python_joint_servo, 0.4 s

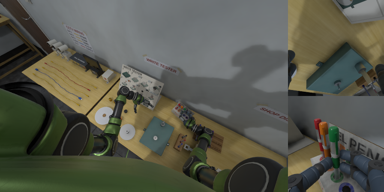R joints 30 -1 62 75 -90 -21, 518 -219 98, 86 43 -26, 46 -89 3, 8, tips 0 -13 145, 12 13 147, -12 12 147. L joints 7 -2 94 61 -89 112, 441 113 146, -15 -40 -90, 39 -86 31, 126, tips 0 75 145, 12 -74 147, -12 -74 147. Torso joints 789. Base. Camera 97 17 977, 48 13 -87, 26 -97 0
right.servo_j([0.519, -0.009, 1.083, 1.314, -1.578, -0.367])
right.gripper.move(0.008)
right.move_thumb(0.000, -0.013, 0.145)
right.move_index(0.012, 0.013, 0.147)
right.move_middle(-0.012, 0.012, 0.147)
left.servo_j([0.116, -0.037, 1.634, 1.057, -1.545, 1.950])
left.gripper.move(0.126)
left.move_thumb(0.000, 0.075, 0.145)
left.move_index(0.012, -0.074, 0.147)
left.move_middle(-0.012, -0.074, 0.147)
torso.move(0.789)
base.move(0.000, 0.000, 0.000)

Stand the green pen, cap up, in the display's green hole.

right.servo_j([0.519, -0.008, 1.080, 1.312, -1.576, -0.367])
right.gripper.move(0.016)
right.move_thumb(0.000, -0.017, 0.145)
right.move_index(0.012, 0.017, 0.147)
right.move_middle(-0.012, 0.017, 0.147)
left.move_thumb(0.000, 0.074, 0.146)
